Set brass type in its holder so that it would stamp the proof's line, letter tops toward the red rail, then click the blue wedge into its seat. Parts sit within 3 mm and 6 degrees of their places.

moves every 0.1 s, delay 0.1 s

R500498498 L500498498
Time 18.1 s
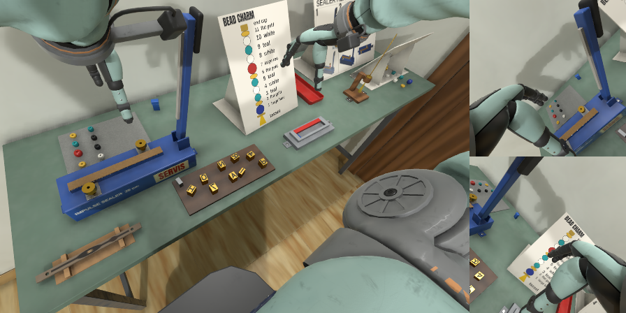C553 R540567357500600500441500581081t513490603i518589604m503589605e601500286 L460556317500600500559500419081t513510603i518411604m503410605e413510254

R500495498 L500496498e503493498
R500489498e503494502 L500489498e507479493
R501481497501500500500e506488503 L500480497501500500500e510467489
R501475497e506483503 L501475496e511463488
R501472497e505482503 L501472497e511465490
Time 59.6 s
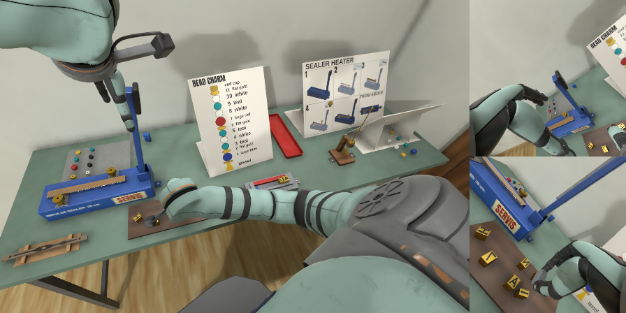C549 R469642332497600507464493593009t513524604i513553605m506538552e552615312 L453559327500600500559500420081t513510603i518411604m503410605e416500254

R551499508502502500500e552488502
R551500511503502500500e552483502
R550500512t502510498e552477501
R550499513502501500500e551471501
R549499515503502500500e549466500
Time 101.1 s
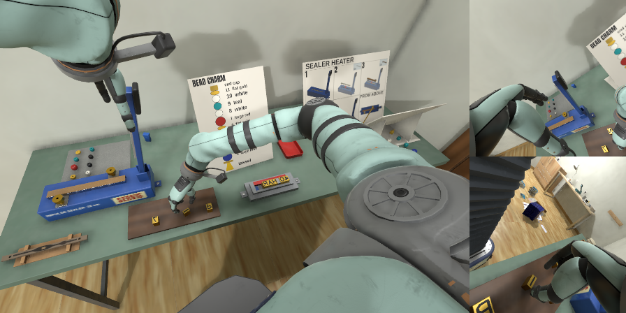C549 R465651331500600500424500435021t512516605i512563606m506536562e547576343 L453559327500600500559500420081t513510603i518411604m503410605e416500253

hold
R500506498
R500513498
R500513498
R500510499
R500506499
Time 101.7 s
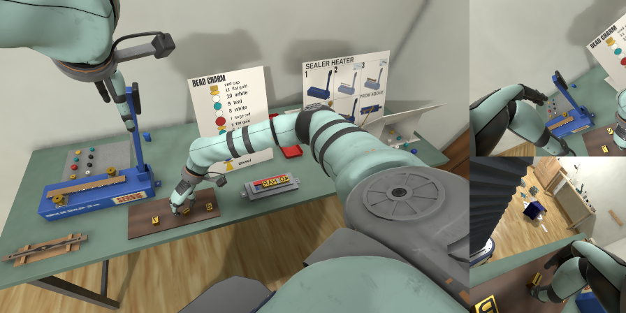C549 R466656330500600500424500434021t512516605i512563606m506536562e546580341 L453559327500600500559500420081t513510603i518411604m503410605e416500253

R500503499
R500501498
hold
hold
hold
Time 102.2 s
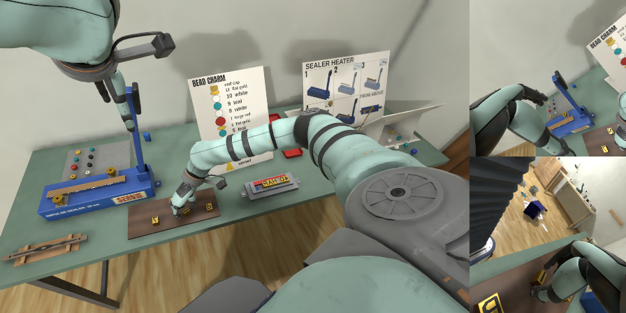C549 R466658330500600500424500434021t512516605i512563606m506536562e546581341 L453559327500600500559500420081t513510603i518411604m503410605e416500253

R500499499t500506500i500493500
R500500499
Rt500506500i500492500
Rt500505500i501492500
Rt500505500i501492500
Rt500502500i500496500
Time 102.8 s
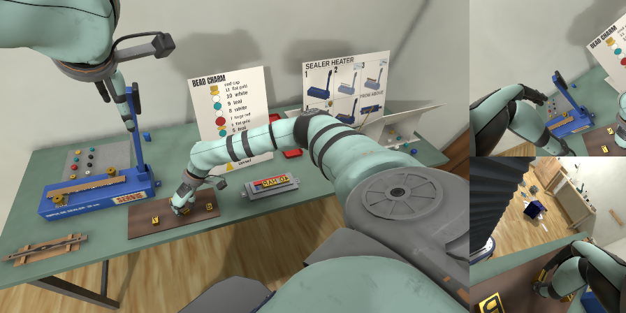C549 R466658330500600500424500435009t513523605i513554606m506536562e546581341 L453559327500600500559500420081t513510603i518411604m503410605e416500253

Rt501504499i501494498
Rt501508497i502490496m500500498
Rt501509497m500500497
R499498499t500511497i501490497
R499495499t501510498m500500497
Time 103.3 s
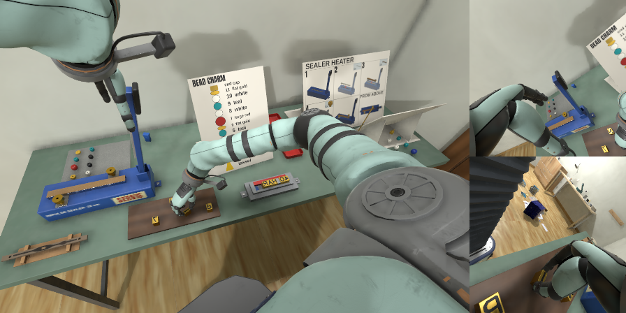C549 R465658330500600500424500435009t513523604i513552605m506536560e545581341 L453559327500600500559500420081t513510603i518411604m503410605e416500253

R500492499m500500497
R500487498
R500483498m500500497e501488505
R500482499
R500484499
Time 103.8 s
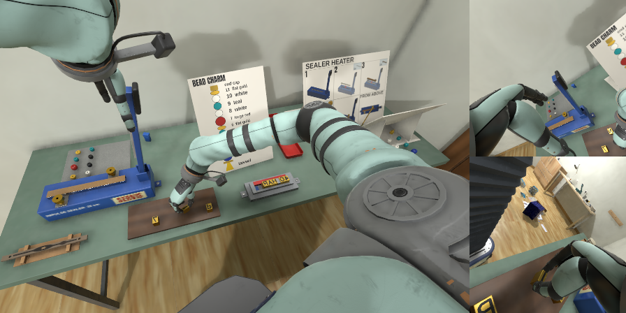C549 R466652331500600500424500435009t513523605i513552606m506536556e547576343 L453559327500600500559500420081t513510603i518411604m503410605e416500253

R500490498m500500498
hold
R500498499
Rm500501499
R500497499
R502490499500499501500
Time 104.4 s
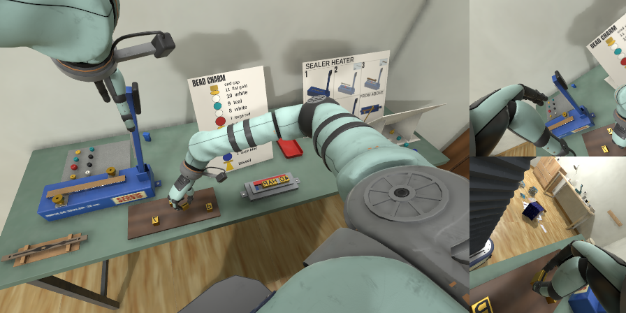C549 R466649331500600500424500435009t513523605i513552606m506537554e547575343 L453559327500600500559500420081t513510603i518411604m503410605e416500253

R506484501500496501500
R516485505499491501500
R526488509498486501500
R535491512497480501500
R541494515496476502500
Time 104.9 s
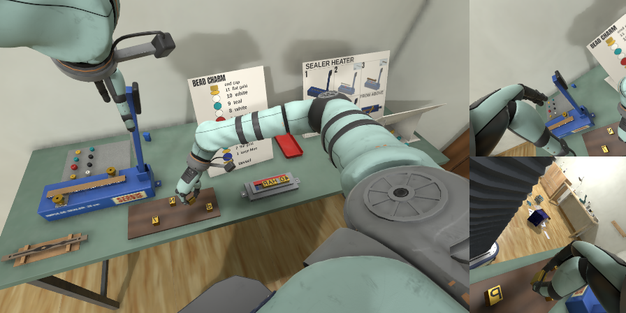C549 R475643334498600498437497423009t513523605i513552606m506537553e555572343 L453559327500600500559500420081t513510603i518411604m503410605e417500253

R544497517496475501500
R545497518496474501500e506494500
R545498518496474500500
R545499518496474499500
R545501517496474499500
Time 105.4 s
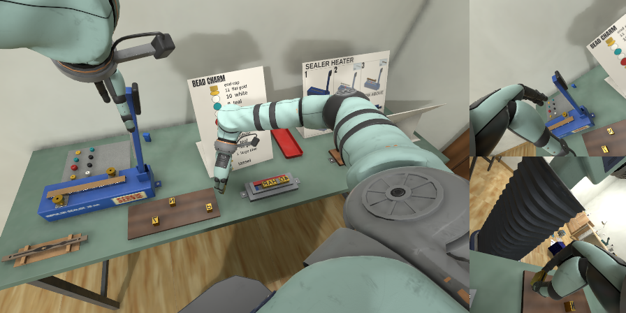C549 R499642344498599489480489403009t513523605i513552606m506537553e560570343 L453560327500600500559500420081t513510603i518411604m503410605e416500253

R543501516496475499500
R538502514497478498500
R533504512498480498500
R527506510498484498500
R520509507498488498500
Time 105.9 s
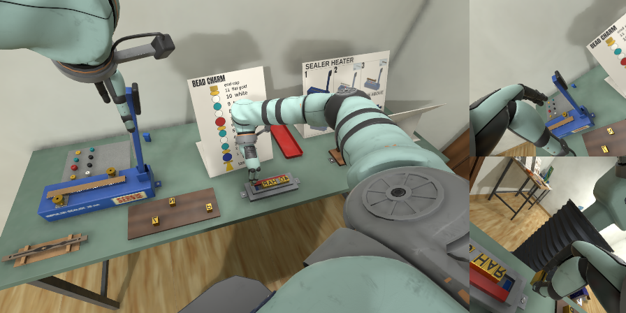C549 R520644353504598483521483404009t513523605i513552606m506537553e559570343 L453559327500600500559500420081t513510603i518411604m503410605e416500253

R511511503499493499500
R505510500
R501505499501499499500
hold
R500498499
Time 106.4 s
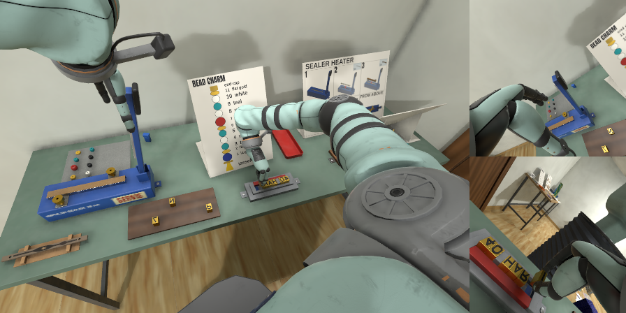C549 R525650354507598482530481407009t513523605i513552606m506537553e557573342 L453559327500600500559500420081t513510603i518411604m503410605e416500253

hold
R500499499
R500503499500500501500
R501506499500500502500
R501507499
R500506499
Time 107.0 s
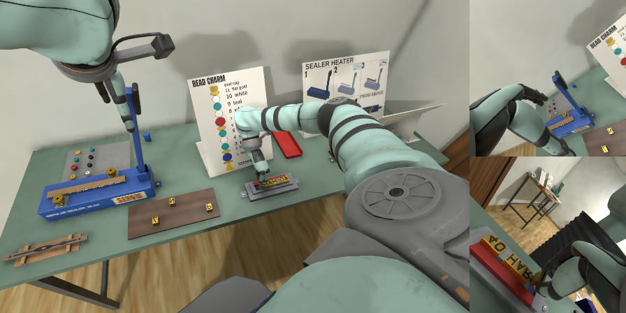C549 R525652355506598482530481406009t513523605i513552606m506537553e557576342 L453559327500600500559500420081t513510603i518411604m503410605e416500253

R499503499
R499501500
R499500501
R499500500502500501500
R500500498506500502500
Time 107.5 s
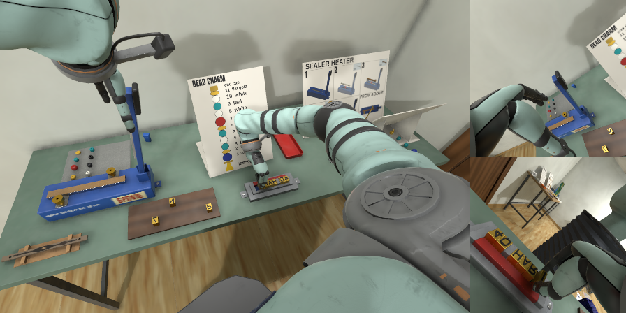C549 R525654355505598482530482406009t513523605i513552606m506537553e556577341 L453559327500600500559500420081t513510603i518411604m503410605e416500253

R501501497509500503500
R502503496511500503500e518494498
R502503495511500503500e517494498
R502501496507500503500
R501500498
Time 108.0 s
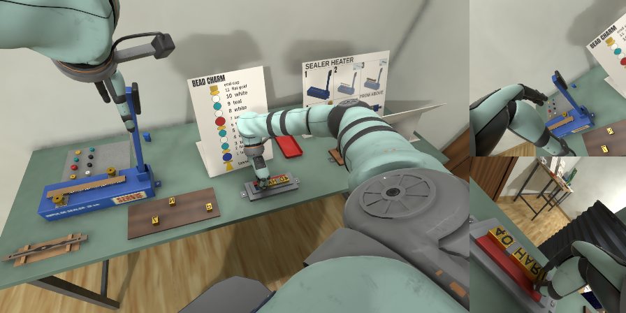C549 R525656354500600499531499405009t513524605i513552606m506537553e565574340 L453559327500600500559500420081t513510603i518411604m503410605e416500253

R501499499
R502499499
hold
hold
hold
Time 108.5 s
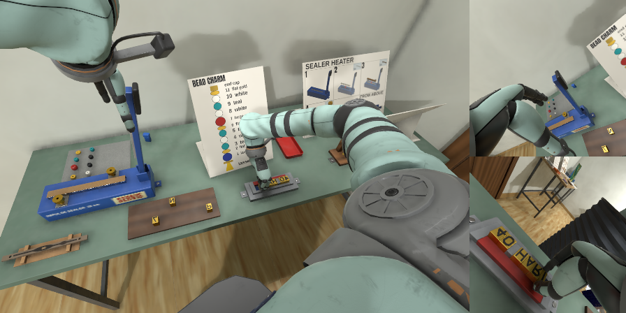C549 R526656354499600500531500405009t513523605i513552606m506537553e566574340 L453559327500600500559500420081t513510603i518411604m503410605e416500253

Rt500505499i501495499
R500498499t500501500i500501500
Rt500499500
Rt500498500i500502500
Rt500498500
R500497498t501497500i500503500
R500489498t500493500i500510499m500500502
R500478498t500493499i500510499m500499506
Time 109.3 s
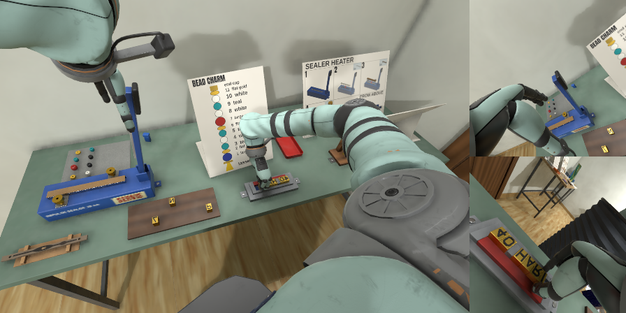C549 R526655354499600500531500405014t513520605i513556606m506537553e566573340 L453559327500600500559500420081t513510603i518411604m503410605e416500253

R502468497500502500500t500496500m500499506
R505463494500506500500i500503500m499500506
R513465486500515500500
R521470478499524500500
R525480474499529500500m500500501
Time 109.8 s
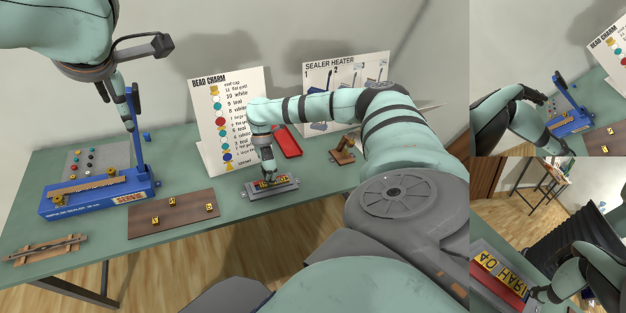C549 R530639350499600501515501401024t513514605i513565605m505537561e580559337 L453559327500600500559500420081t513510603i518411604m503410605e416500253

R527489473499531500500i500499500m500500501
R527493473499531500500
R525495475499530501500
R522497478499526501500
R519498480499522500500
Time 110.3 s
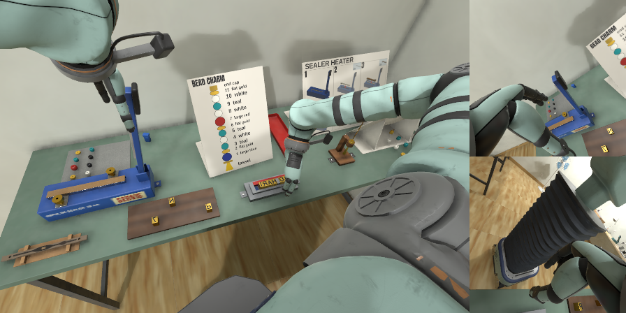C549 R544634337500600501459501409023t513515605i513564605m505537562e597544324 L452559327500600500559500420081t513510603i518411604m503410605e416500253

R515499484499518500500
R511499488500513500500
R506499493500507500500
R502498497
hold
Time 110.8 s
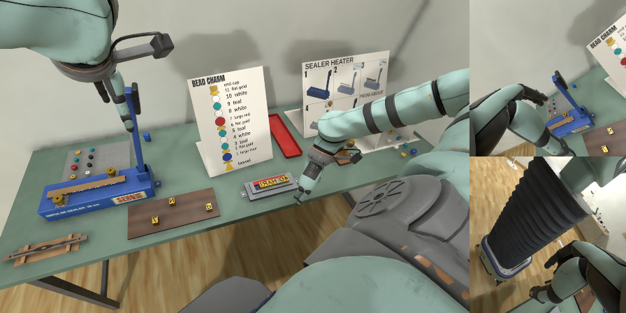C549 R550634331500600501438500422023t513515605i513564605m505537562e600537320 L452559327500600500559500420081t513510603i518411604m503410605e416500254

hold
hold
B506504505
B517511515
B527519525
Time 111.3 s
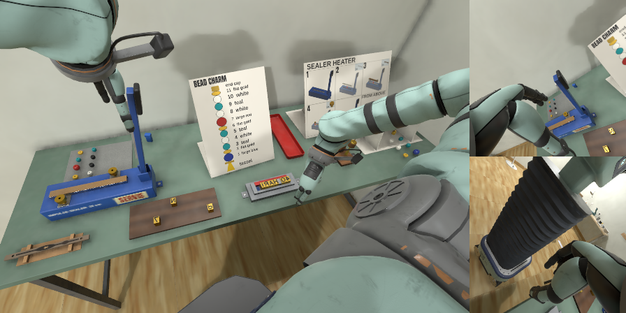C549 R549634331499600501438500422023t513515605i513564605m505537562e597537321 L451559327499600500559501420081t513510603i518411604m503410605e412501255

B536525533
B544530539
B548534542
B548535543
B546533542
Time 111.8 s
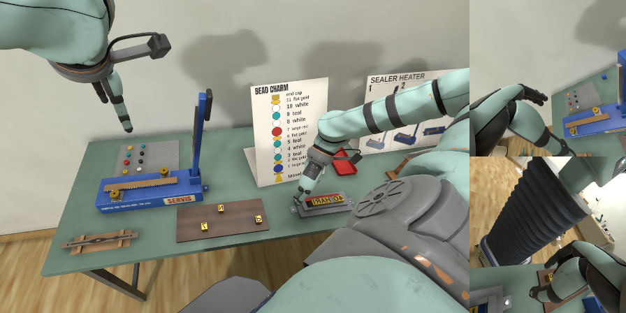C549 R550634330500600500438500422023t513515605i513564605m505537562e601537318 L452560327501600500559499420081t513510603i518411604m503410605e416500252

B542530539
B535525532
B525518523
B514510513
hold
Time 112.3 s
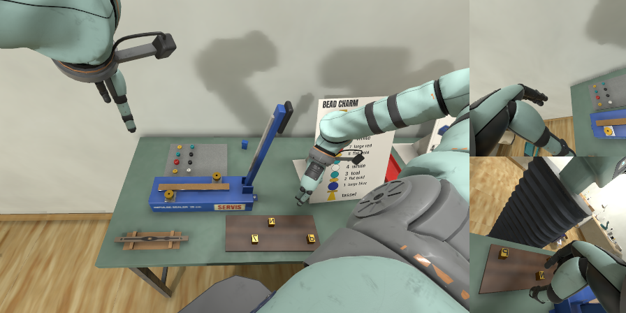C549 R552634330501600500438501422023t513515605i513564605m505537562e604536318 L454560326501600500559499419081t513510603i518411604m503410605e419500252

hold
hold
hold
hold
hold
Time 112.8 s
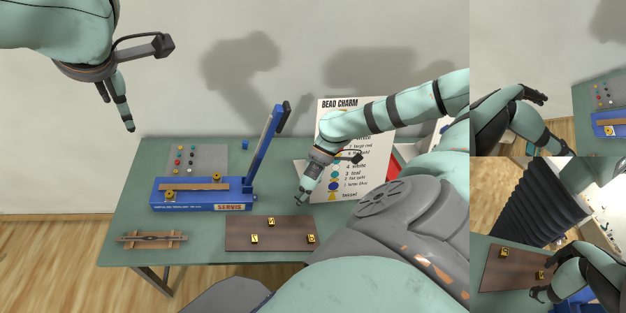C549 R550634331500600500438500422023t513515605i513564605m505537562e599537320 L452559327500600500559500420081t513510603i518411604m503410605e415501254

hold
hold
hold
hold
hold
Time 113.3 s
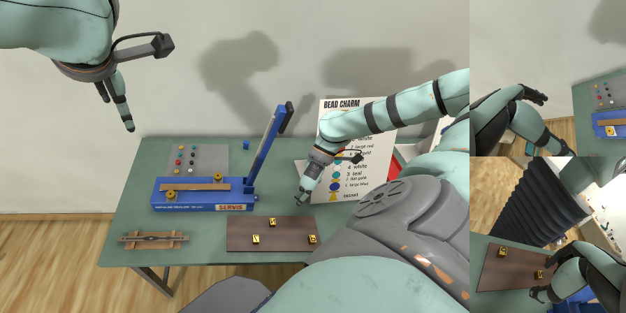C549 R550634331500600500438500422023t513515605i513564605m505537562e600537320 L452559327500600500559500420081t513510603i518411604m503410605e416500254

Re503505498
hold
Re506509495
Re508512493
R500499498e509514492
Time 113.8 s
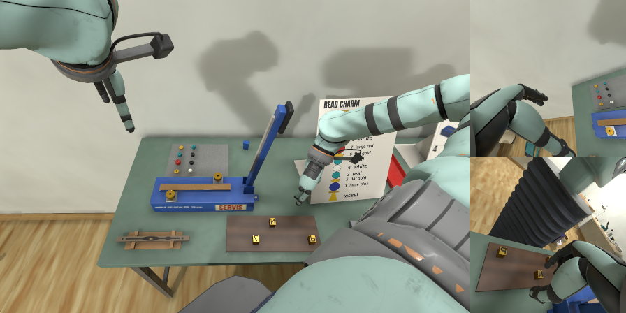C549 R551634331500600500438500422023t513515605i513564605m505537562e603540317 L452559327500600500559500420081t513510603i518411604m503410605e416500253

Re511519490
Re514527486
Re515535482
Re514540480
Re511545478
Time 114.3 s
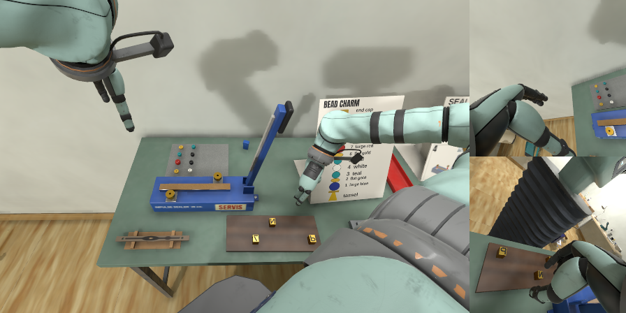C549 R550634331500600500438500422023t513515605i513564605m505537562e610556309 L452559327500600500559500420081t513510603i518411604m503410605e416500253

Re506551477
Re500552478
R499498499e494550480
Re489548482
Re484547484
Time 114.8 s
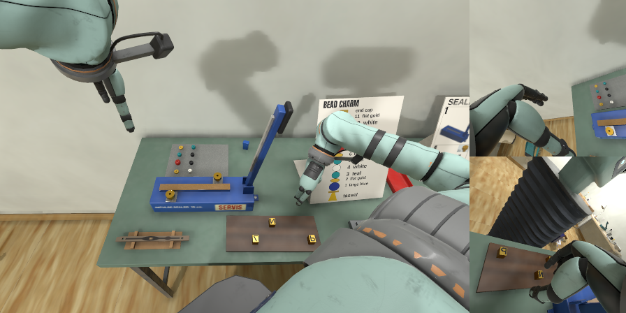C549 R551634331500600500438500422023t513515605i513564605m505537562e610583297 L452559327500600500559500420081t513510603i518411604m503410605e415501254

Re481542487
Re486525494
hold
hold
hold
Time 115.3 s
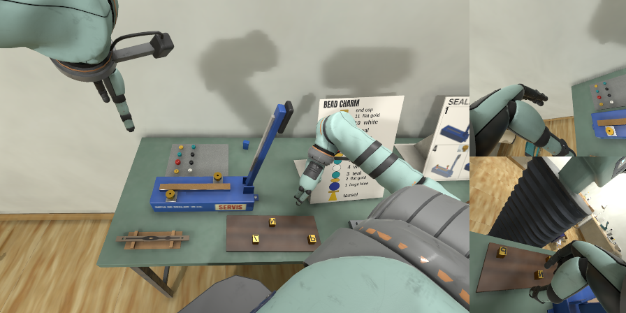C549 R551634331500600500438500422023t513515605i513564605m505537562e604595293 L452559327500600500559500420081t513510603i518411604m503410605e416500254

R498499498500509500500
R498499497500519500500
R499499497501525500500
R500499498501528500500e496515473
R501499501501529499500
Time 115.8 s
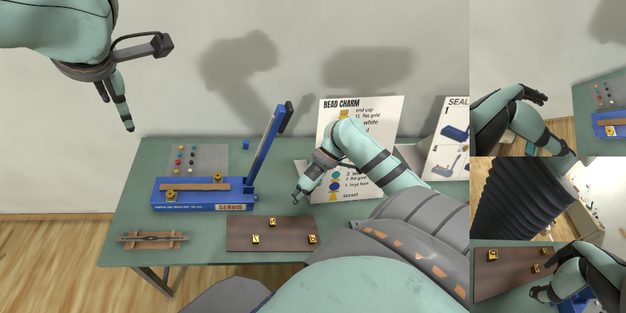C549 R550634331501600501414501449023t513515605i513564605m505537562e604600283 L452559327500600500559500420081t513510603i518411604m503410605e416500254

R502499504502530499500
R503499507503530499500e491514476
R503498511503530498500e488515481
R501499519504530497500e486515490
R498500527505528497500e484515500
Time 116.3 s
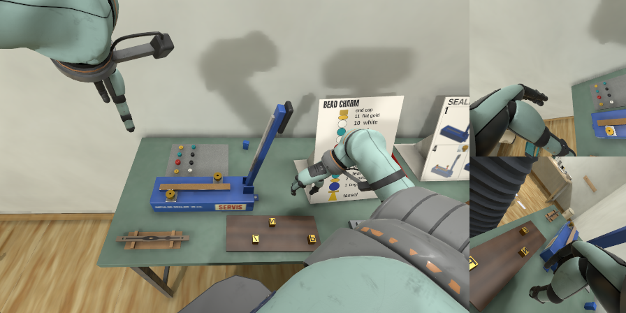C549 R552635337506600504400505505023t513515605i513564605m505537562e599607273 L452559327500600500559500420081t513510603i518411604m503410605e416501254

R490501535505522497500e481515516
R482502541505515496500e478513530
R475503542504507496500e476510539
R470503541503501497500e474507542
R468503539502498498500e472504542
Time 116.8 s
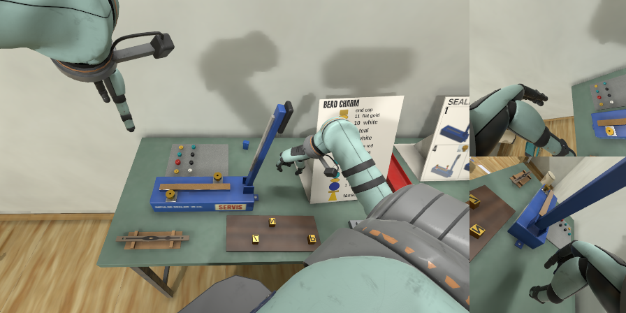C549 R542637359513599508405510530023t513515605i513564605m505537562e587613289 L452559327500600500559500420081t513510603i518411604m503410605e416500254

R467503537501497499500e470501541
R467503536500496500500e469499539
R467503537500496501500e466496538
R468504538500498502500e465494536
R470505539499499503500e464490534
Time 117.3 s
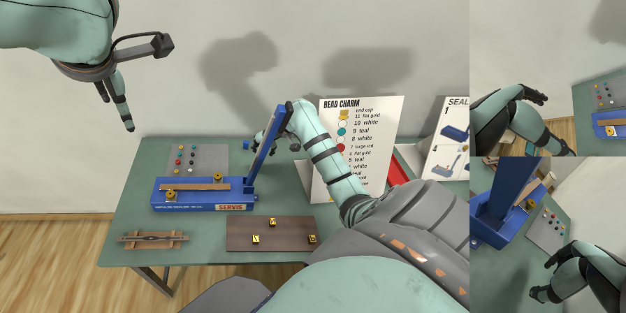C549 R524640381511599507404509525023t513515605i513564605m505537562e569612310 L452559327500600500559500420081t513510603i518411604m503410605e416500253

R474506540498501504500e465487533
R479505539498503505500e468484531
R488506535499505506500e474483525
R495506529499506505500
R500506519500505503500
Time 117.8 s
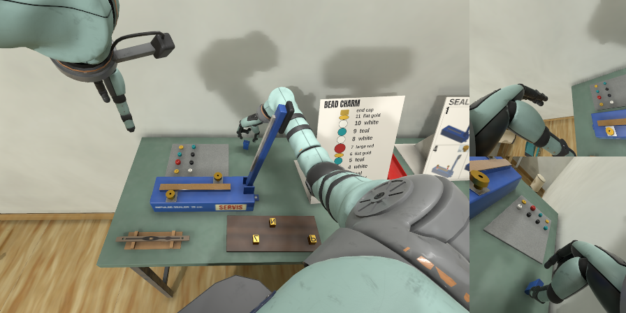C549 R514646401502600500405502532023t513515605i513564605m505537562e554603325 L453559327500600500559500420081t513510603i518411604m503410605e416500253

R502506510500503502500
R501503504501502501500
R500499501
hold
hold
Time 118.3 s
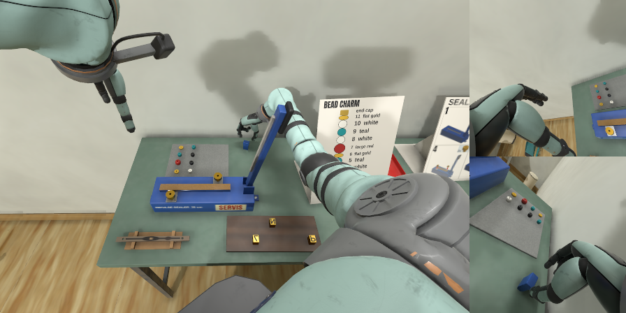C549 R515648404500600500406500535023t513515605i513564605m505537562e552601327 L453559327500600500559500420081t513510603i518411604m503410605e416500253

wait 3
R499497498
hold
hold
R500498498
hold
R500502498
R499509499
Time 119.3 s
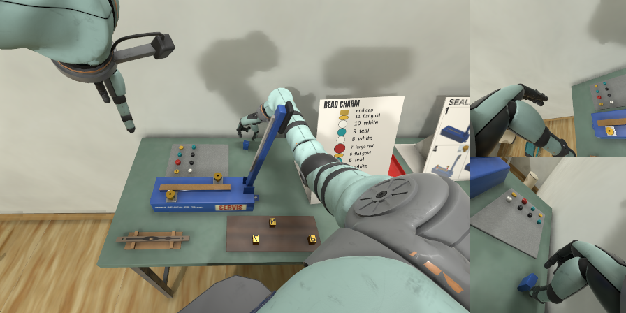C549 R515648404500600500406500535023t513515605i513564605m505537562e552602327 L453559327500600500559500420081t513510603i518411604m503410605e416500253

R499512499500501500500
R500511498
R500508498
R500504498
R500501499500500500500
